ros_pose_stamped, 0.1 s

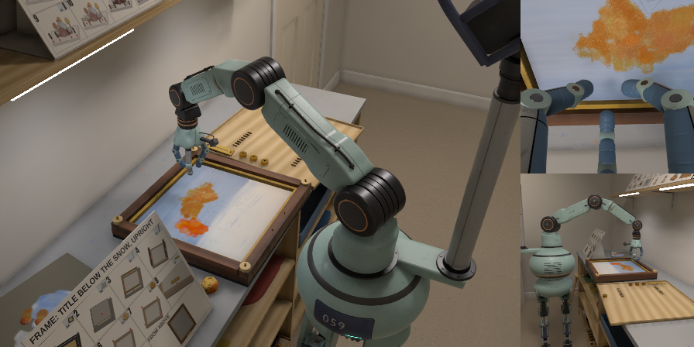R -243 -607 113, 0 -1 -100, 84 -54 0, 35, tips 0 -25 147, 22 13 146, -22 13 146. Base. Camera 953 181 1110, -74 -34 -59, -43 90 1
pose: {position: {x: -0.2425, y: -0.6074, z: 0.1131}, orientation: {x: 0.877, y: 0.480, z: -0.001, w: 0.003}}
gripper: {position: 0.0354}
thumb: {thumb_x: 0.0000, thumb_y: -0.0255, thumb_z: 0.1466}
index: {index_x: 0.0224, index_y: 0.0130, index_z: 0.1464}
middle: {middle_x: -0.0223, middle_y: 0.0127, middle_z: 0.1463}
base: {forward: 0.0000, left: 0.0000, turn_left: 0.000}

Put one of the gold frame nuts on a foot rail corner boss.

pose: {position: {x: -0.3064, y: -0.5848, z: 0.1131}, orientation: {x: 0.908, y: 0.419, z: -0.002, w: 0.001}}
gripper: {position: 0.0355}
thumb: {thumb_x: 0.0000, thumb_y: -0.0251, thumb_z: 0.1462}
index: {index_x: 0.0218, index_y: 0.0128, index_z: 0.1466}
middle: {middle_x: -0.0221, middle_y: 0.0122, middle_z: 0.1462}
